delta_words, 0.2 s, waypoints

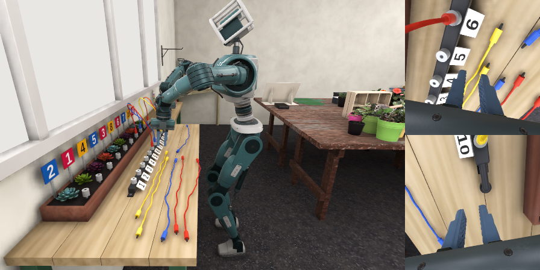R -228 366 1390, 0 100 9, -100 0 -4, 22. L -195 385 978, -8 99 -13, 98 10 17, 21. Base. Camera 466, 0 33 94, 100 -1 0

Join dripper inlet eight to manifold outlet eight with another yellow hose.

R right 24 down 5 near 40 tipaway 10 cw 1 L left 3 down 3 near 31 tipnear 9 cw 3 tipright 2 B500500500
